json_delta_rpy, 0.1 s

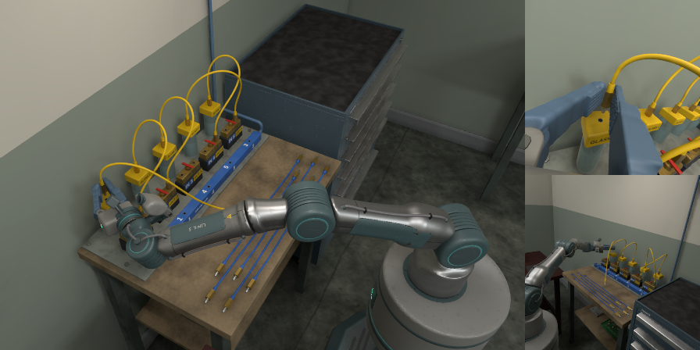R 886 288 186, 88 -47 -1, -47 -88 0, 12. Base. Camera 175 866 1051, 30 -65 -70, -90 -44 3

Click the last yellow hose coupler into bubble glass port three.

{"arm": {"position": {"x": 0.7, "y": 0.4, "z": -5.0}, "rotation": {"roll": 0.0, "pitch": -0.1, "yaw": 0.2}, "grip": 0.07}}
